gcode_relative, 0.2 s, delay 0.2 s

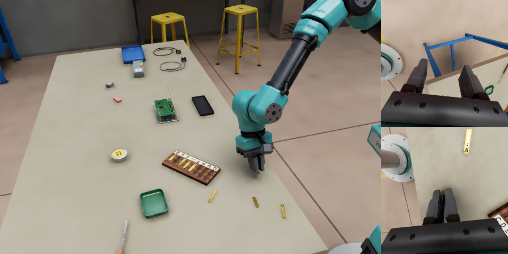R 627 5 44, -12 29 -95, 94 35 -1, 8. L 518 428 154, 32 14 -94, 95 -11 30, 59. Camera 806 685 668, 1 -82 -57, -100 2 -5

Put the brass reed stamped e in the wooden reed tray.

T1 G91 G1 X25.2 Y-3.4 Z6.1 A-0.5 B-0.1 C-7.6 S0.0
